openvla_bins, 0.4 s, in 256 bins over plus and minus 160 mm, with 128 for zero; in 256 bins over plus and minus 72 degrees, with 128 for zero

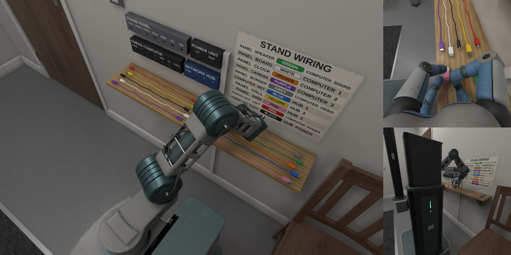R 40 -25 1116, -55 5 83, 83 14 54, 21, tips 0 -13 158, 21 0 125, 0 26 158, -26 0 158. Base. Camera 1693, 0 -61 -80

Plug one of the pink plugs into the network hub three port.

110 126 146 124 133 127 34 128 128 128 128 128 128 128 128 128 128 128 128 128 128 128
